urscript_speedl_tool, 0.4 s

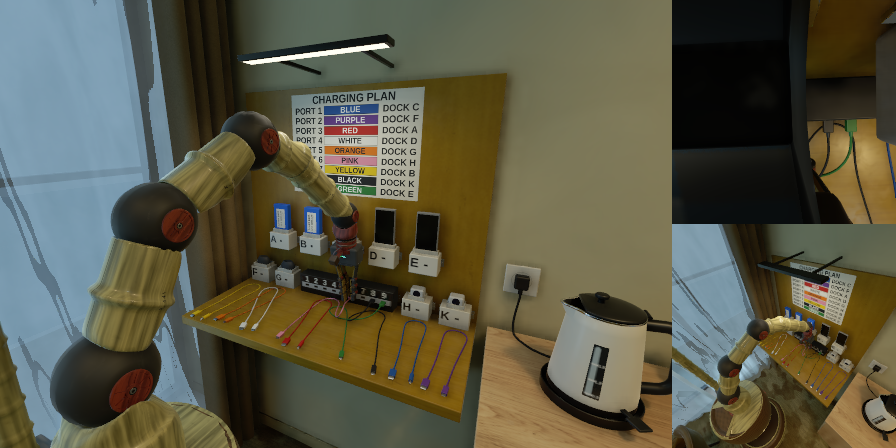R 43 501 978, 7 99 12, 89 0 -45, 15. Base. Camera 552, 0 26 97, 100 0 0

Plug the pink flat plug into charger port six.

speedl(in_tool([-0.019, -0.001, 0.003, 0.00, 0.00, 0.00]), a=5)
rq_move(254)
set_base([0.000, 0.000, 0.000])
